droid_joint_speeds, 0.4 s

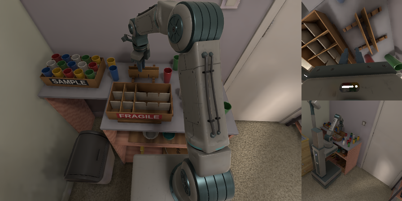R joints -10 38 15 85 -11 59 -37, 602 199 140, 0 0 -100, 90 -43 0, 22. Torso joints 483. Base. Head 0 54. Camera -4 150 685, 58 0 -81, 0 -100 0

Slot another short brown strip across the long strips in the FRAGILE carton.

[0.14, 0.39, 0.15, -0.54, -0.19, 0.19, -0.92, 0.80, 0.000, 0.000, 0.000, 0.000, 0.00, 0.00]
